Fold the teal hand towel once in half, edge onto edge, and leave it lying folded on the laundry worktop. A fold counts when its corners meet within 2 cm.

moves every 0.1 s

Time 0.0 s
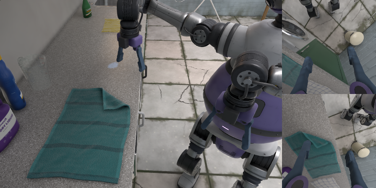C541 R490615424500600500580500440100e501577502 L559619339500600500580500440100e632577308

hold
R499501499500505500500
R496502498500513500494
R494504497500517500500
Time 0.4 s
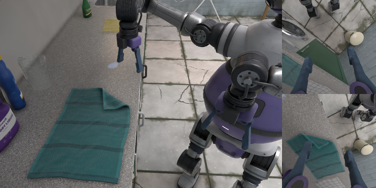C541 R489616424500600500572500430094e501576502 L559619339500600500580500440100e632577308

R492506496500518500493
R489509494500519500500
R487510493500519500493
R485511492500518500500
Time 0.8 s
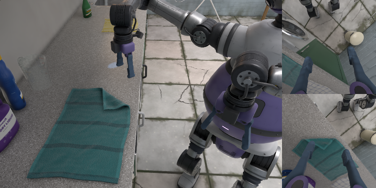C541 R484620421500600501549500413080e501572499 L559619339500600500580500440100e632577308

R484513491500518500493
R483515491499519500500
R483515491499519501493
R484515492500518501500
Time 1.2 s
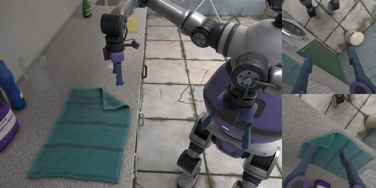C541 R477627417500600500522500403066e500567494 L559619340500600500580500440100e632577308

R484516491500518500493
R484517491499518500500
R485518492500518501493
R486518493500519500500
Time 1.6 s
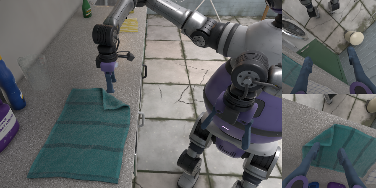C541 R470634413500600501494501400052e498563488 L559619340500600500580500440100e632577308

R487518493500519500493
R487519494499518501500
R488518494499518501491
R491516495500518500500
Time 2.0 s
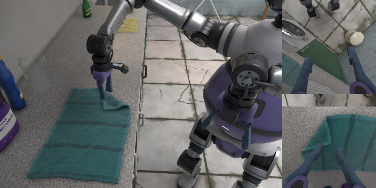C541 R465642411500600500466500406036e496563481 L559619340500600500580500440100e632577308

R493514496500519500500
R495512497500519500500
R495510498500518500500
R497507499500513500500
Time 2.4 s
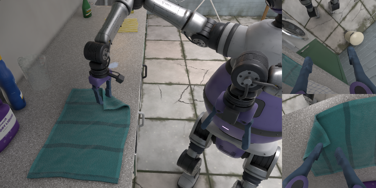C541 R463648409500600500442501419036e495562476 L559619339500600500580500440100e632577308

R498504499
hold
hold
R500501500
R500507501
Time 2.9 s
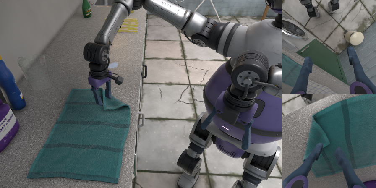C541 R462648409500600500440500420036e494562476 L559619339500600500580500440100e632577308

R499515502
R499521502
R499524501
R499523500
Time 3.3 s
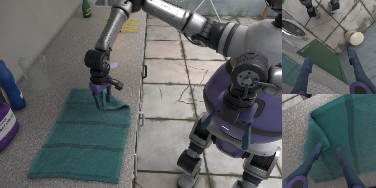C541 R462657410501600500440501420036e493565474 L559619339500600500580500440100e632577308

R500520500
R500515500
R500510500
R500506500
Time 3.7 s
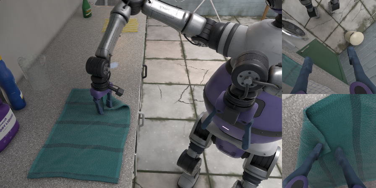C541 R462663410500600500440501420036e492567472 L559619340500600500580500440100e632577308

hold
R500506501499501500500
hold
hold
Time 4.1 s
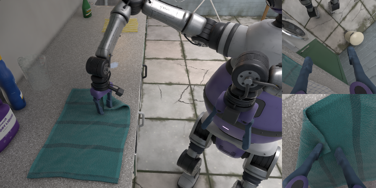C541 R462663410500600500440500420036e492567472 L559619340500600500580500440100e632577308

R500502500
R500499501500500500490
R501499502
R503499503500500500490
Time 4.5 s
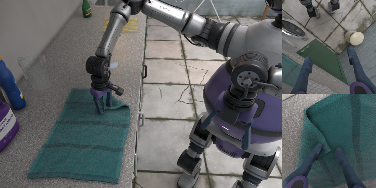C541 R462662410500600500440501420035e492567472 L559619339500600500580500440100e632577308

R503500504
R503500504499500501490
R503500505500500500490
R504500505500500500492
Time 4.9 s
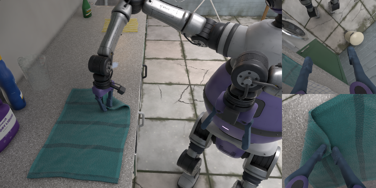C541 R463662412500600500440500420016e492567475 L559619339500600500580500440100e632577308

R502500502500500500492
R501500501500500500493
R500500500500500500495
hold
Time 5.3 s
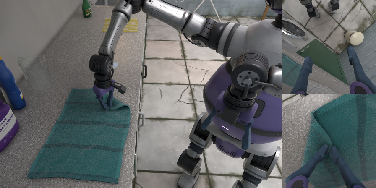C541 R464662413500600500440500420006e493567476 L559619339500600500580500440100e632577308

hold
hold
hold
R502492501497500499500
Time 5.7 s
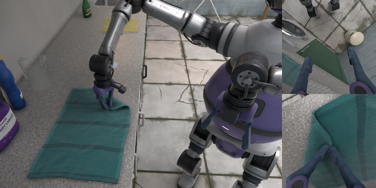C541 R464662413500600500440500420002e493567476 L559619339500600500580500440100e632577308

R504483504495499498500
R507476510493499498500e509512537
R511472514493500498500e512526548
R513477515494500498500
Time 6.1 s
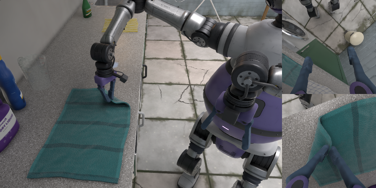C541 R467652416503599490440493420002e496573492 L559619339500600500580500440100e632577308

R512486513496499498500
R510491511498499499500e509515521
R510493511498499499500e510497514
R511494512497499499500e513479510
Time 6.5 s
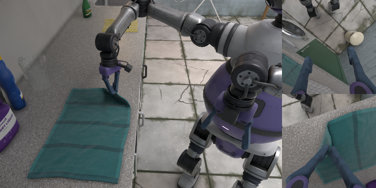C541 R472647422505599484441490420002e501580503 L559619339500600500580500440100e632577308

R511494512497500499500e515471508
R514496516496500498500e521464510
R522503527493499497500e531461515
R525511531491499497500e534472520
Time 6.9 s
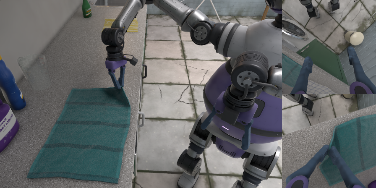C541 R479646430508597477442486420002e511564508 L559619339500600500580500440100e632577308

R521519524491500497500
R514523515493500497500
R508521509
R506517505
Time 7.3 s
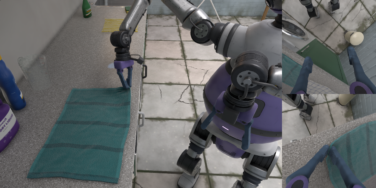C541 R485655437511594467441479422002e518562513 L559619339500600500580500440100e632577308

R504514503
R502510502500500500524
R501503501
R500498501
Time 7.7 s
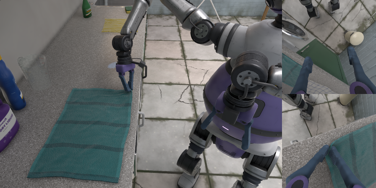C541 R487659438511594467441480422005e517563513 L559619340500600500580500440100e632577308

R500496500
R500494497
R499488493
R498485483501497501500
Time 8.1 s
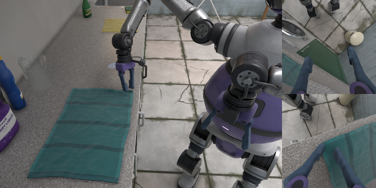C541 R486656437511594467441480422026e517562513 L559619339500600500580500440100e632577308

R498484469501490503500
R498487458502485503500
R498491453503483503500
R498494455503484504504
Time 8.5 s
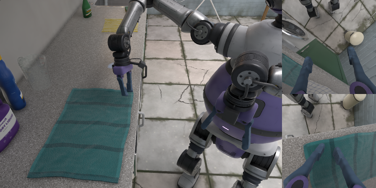C541 R486650420513595473459481411026e506575507 L559619339500600500580500440100e632577308

R497496464501488504500
R497497471500491503500e481585474
R498497472501491502500e486575466
R498497464502488503500
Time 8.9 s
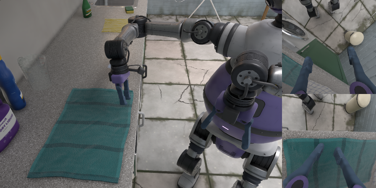C541 R485648406513596477475481405030e496610495 L559619340500600500580500440100e632577308

R498498455503484504506
R499498450503482504500e486524436
R499499449503483505500e487502442
R498499450502483505500e489491446
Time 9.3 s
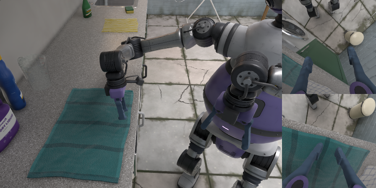C541 R484648385512598485500485401036e490622468 L559619339500600500580500440100e632577308

R498499451502483504500e493489448
R498501451502482504500e497489447
R498502450502482505500e501487447
R497502450502483505500e505486448
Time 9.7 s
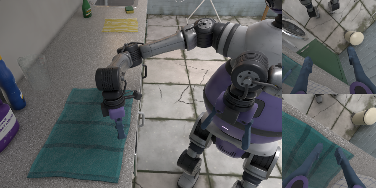C541 R483648363509599492528490404036e489616444 L559619339500600500580500440100e632577308

R497502450502483504500
R497503450502483504500
R497504451502483504500
R497504455501483504500
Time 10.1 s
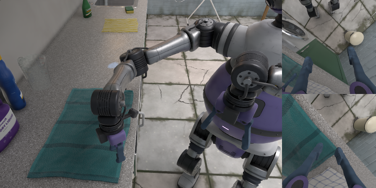C541 R482648342504600498552496415036e495610419 L559619339500600500580500440100e632577308

R497504460501483504500
R497503470501488503500
R498503481
R498503492499500501500
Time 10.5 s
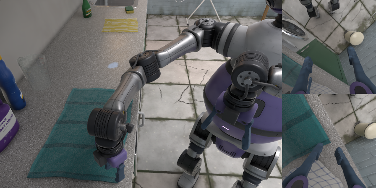C541 R481649328501600501566501425036e505604403 L559619339500600500580500440100e632577308

R499502497
hold
hold
hold
hold
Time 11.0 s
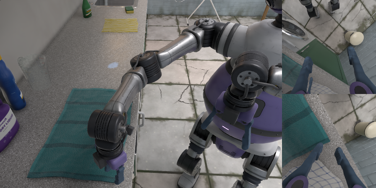C541 R481649327500600500565500424036e505604403 L559619339500600500580500440100e632577308

R501510502
R502520504
R501527503
R500529501
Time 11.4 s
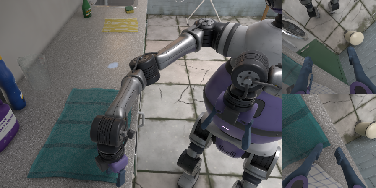C541 R482657329500600500565500424036e504608405 L559619339500600500580500440100e632577308

R501524501
R500515501500500500490
R499507502
R498504503500500500479
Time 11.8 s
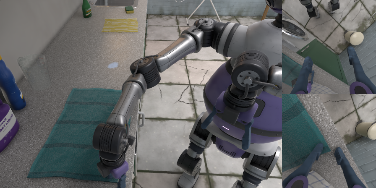C541 R482663329500600500565500424029e505611406 L559619340500600500580500440100e632577308

R496504503
R496503504500500500493
R495503505500500500493
R496502505500500500495
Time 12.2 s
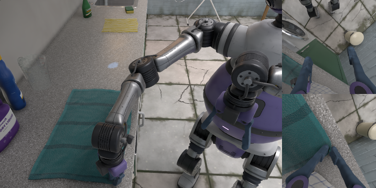C541 R480664331500600500566500424006e504612407 L559619340500600500580500440100e632577308

hold
hold
hold
R499493504500502499500
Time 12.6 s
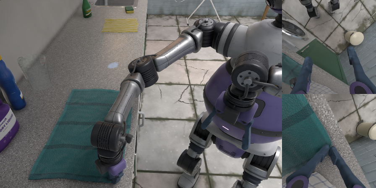C541 R480664331500600500565500424002e503612408 L559619339500600500580500440100e632577308

R500484508500505499500
R501472516500510500500
R503464525500515500500e483496525
R503463533500517500500e482498531
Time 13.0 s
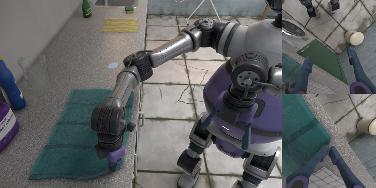C541 R480653338500600499554500416002e497610416 L559619339500600500580500440100e632577308

R504467540501517499500e481494537
R504471545501517499500e479483543
R505475547501517499500e481478548
R506479550501517499500e485480549
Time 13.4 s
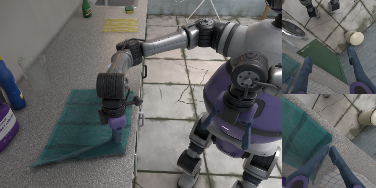C541 R482640357499600499531500405002e489604435 L559619339500600500580500440100e632577308

R506483551501517499500e489481551
R506487552501517499500e493486551
R506489552500517499500e497493551
R506492553500517499500e501496551
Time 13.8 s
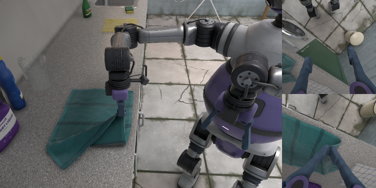C541 R484634379499600499506499400001e485599457 L559619339500600500580500440100e632577308

R506495554501517499500
R506499554501517499500
R505502553501517499500
R506506553501517499500
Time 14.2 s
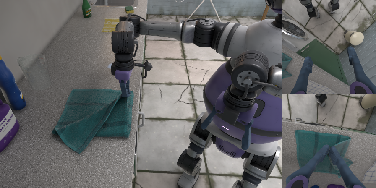C541 R487633403500600500481500402001e489597480 L559619339500600500580500440100e632577308

R506509553500517499500
R506514551500517499500
R505519548500517500500
R504523541501517500500
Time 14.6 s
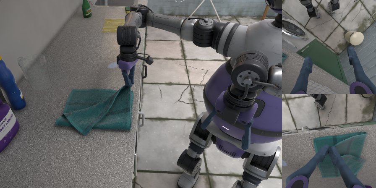C541 R489639425500600499457499410001e500594504 L559619340500600500580500440100e632577308

R503525534501515499500
R502520522500509500500
R501513512
R501507505500501500500
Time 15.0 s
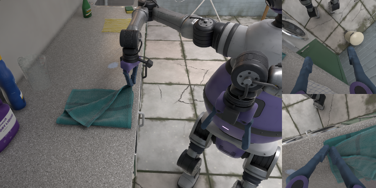C541 R490648436500600500444500417001e508591514 L559619340500600500580500440100e632577308

hold
hold
hold
hold
R499508501
